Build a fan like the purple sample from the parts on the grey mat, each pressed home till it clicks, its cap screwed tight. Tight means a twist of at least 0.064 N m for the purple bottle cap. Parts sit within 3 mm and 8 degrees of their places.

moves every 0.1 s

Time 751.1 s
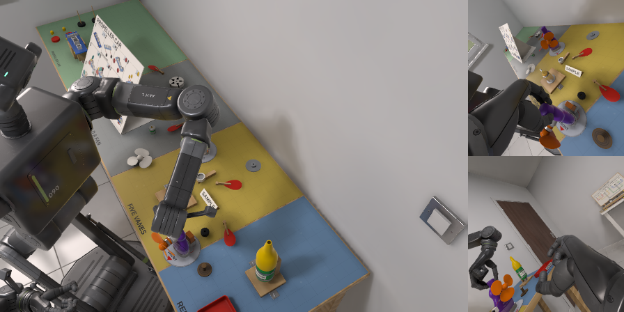C550 R396765353592496538533459415020t517522606i517572608m506544574r490541566l479539559e323733300 L459752398500600499526499403018t513469624i524439625m506434625r490457556l478458551e478681443

L500501501t497486496i499505499m500509497
L500500501500499500500t500495499i500501500m500504499
Lt502500500i500499500m500501500
L500499500t502501500i500498500m500499500
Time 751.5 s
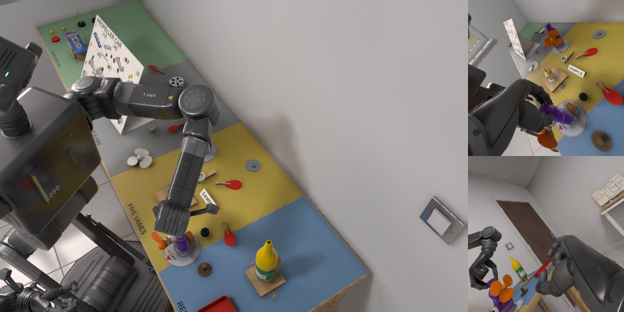C550 R396765353592496538533459415020t517522606i517572608m506544574r490541566l479539559e323733300 L459752398500600499530499405020t513471624i524439625m506433625r490457556l478458551e478681444

Lt501501500i500498500m500499500
L501498501t500502500i500497500m500498500
L501497501t500506500i500493500m500495500r500501501l500501501
L501493501t501507500i500491500m500493500r500503503
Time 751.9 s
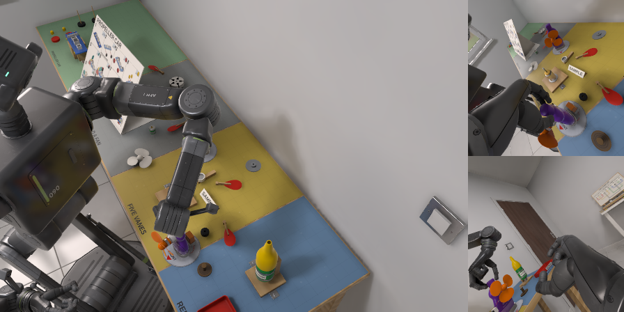C550 R396765353592496538533459415020t517522606i517572608m506544574r490541566l479539559e323733300 L459751398500600499530499405030t513475624i524433625m506428625r490458557l478459551e478681444

L500488501t501506500m500496500r500502506l501502505
L500479501t501503500m500499500l501501504
L500474501m500501500r500500503l501502504e498484503
L501475501i499499500r500500502l500501504e497482502
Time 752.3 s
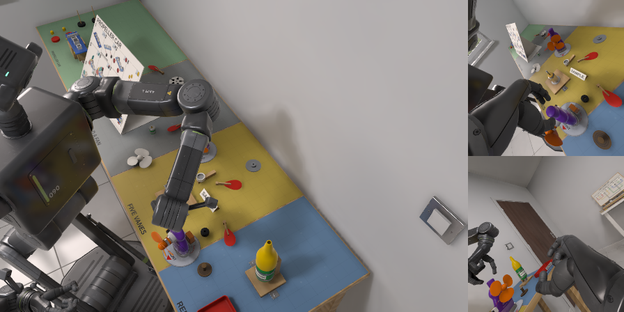C550 R396765353592496538533459415020t517522606i517572608m506544574r490541566l479539559e323733300 L459744398500600499530499404037t514479624i524427625m506426625r490460562l479461556e478677445

L501481501r500500502l500500504e496481500
L501490501r500500502
Lr500500502
Lr500500502
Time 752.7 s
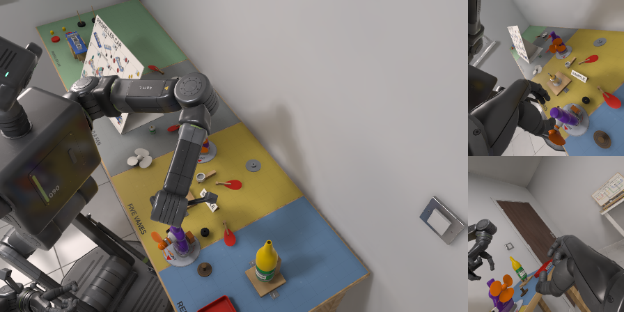C550 R396765353592496538533459415020t517522606i517572608m506544574r490541566l479539559e323733300 L459740398500600499530499405038t514479624i523427625m506426625r490460565l478461559e477672445

hold
hold
hold
hold
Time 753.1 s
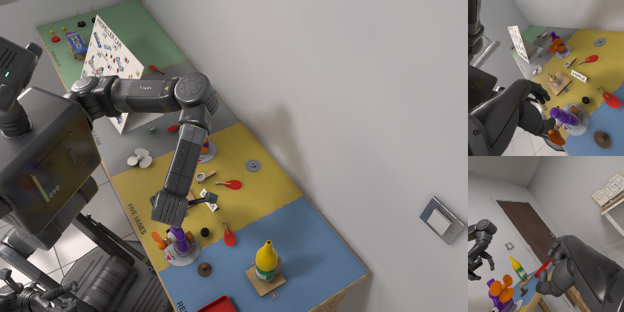C550 R396765353592496538533459415020t517522606i517572608m506544574r490541566l479539559e323733300 L459740398500600499530499405038t514479624i523427625m506426625r490460566l478461560e477672445

hold
hold
hold
hold
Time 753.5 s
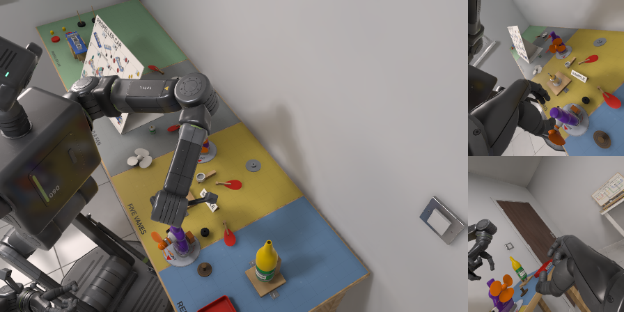C550 R396765353592496538533459415020t517522606i517572608m506544574r490541566l479539559e323733300 L459740398500600499530499405038t514479624i523427625m506426625r490460566l478461560e477672445

done
